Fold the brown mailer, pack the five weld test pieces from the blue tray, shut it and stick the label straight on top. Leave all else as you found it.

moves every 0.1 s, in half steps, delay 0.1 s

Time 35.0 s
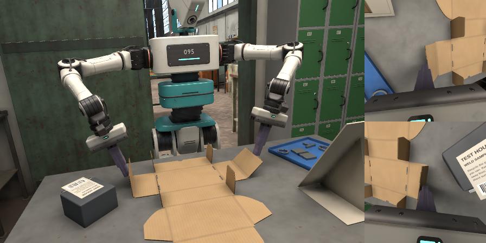C516 R447602444530595506407531481000e388513499 L567600468468594493407467481000e625510533

R521498504501500496500 L497500500499500513500
R521498504501500496500 L499508499499500507500
R520500503501500496500 L494512497
R518500504501500496500 L492510497
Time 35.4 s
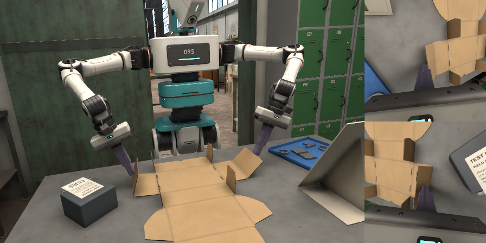C516 R451601445533594507408534481000e388513498 L567601469460591492410460481000e627512536

R511500503 L492506500
L496504501
hold
hold
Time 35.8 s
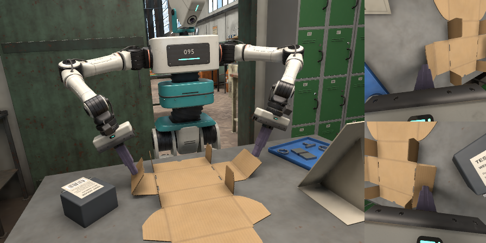C516 R453601445535594507408535481000e389513498 L566602468460591492410460481000e626513535

R501500499500500497500 L487492499
R503500497500500494500 L476482496
R503502497500500494500 L472480494
R503502500501500496500 L472484494
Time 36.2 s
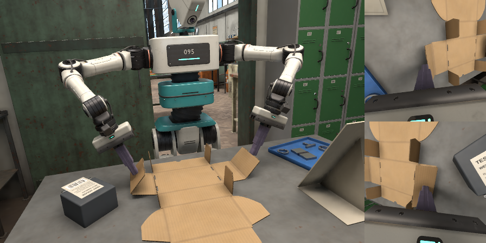C516 R454601445537593508409538481000e389514498 L563599468460591492410460481000e626512534

R504500501501500496500 L473488496
R504500501501500496500 L476490496
L482494496
L487500499
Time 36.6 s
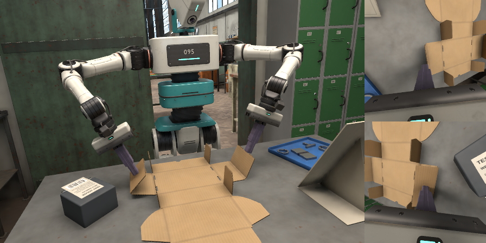C516 R454601445539592508410540481000e388514498 L558597467460591492411460481000e624511532

L489508497
L486514497
R500502500 L480518497
R501504499 L476522496e486502483
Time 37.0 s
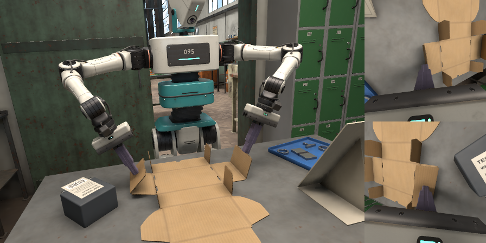C516 R454601445539592508410540481000e389514498 L556597466460591491411459482000e623511530

R501506499 L472524494
R500504500 L469512491
R500506500 L469516494
R500510500 L472520494
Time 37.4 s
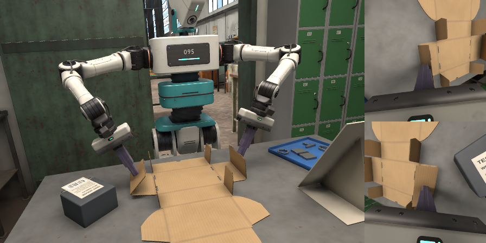C516 R454602445539592508410540481000e389515498 L549601465460591492411459481000e619512526

R503508500 L482514496
L493506499
hold
hold
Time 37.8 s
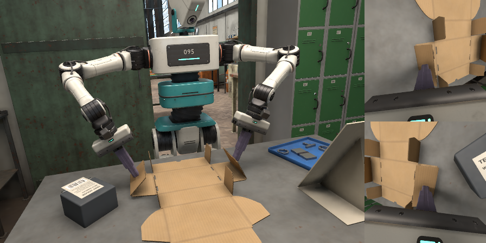C516 R454603445539592508410540481000e389515498 L546603464460591492411459481000e617513524

R501510499 L486512497500498500500
R503518497e507502493 L470522493
R508520500e509502492 L470524493
R514516503e509502492 L480518494
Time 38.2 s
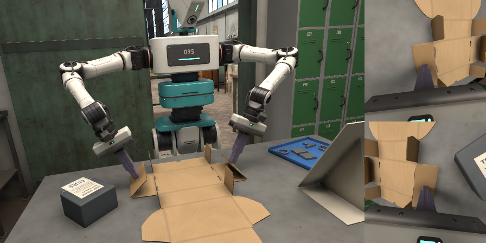C516 R454606445539592509410540481000e390515497 L542606463460591491411459481000e615515522

R511510503e506502494 L489510497
R503500500 L497500497
R492476497499500504500 L508474500501500496500
R477456494497500511500 L521454504503500489500
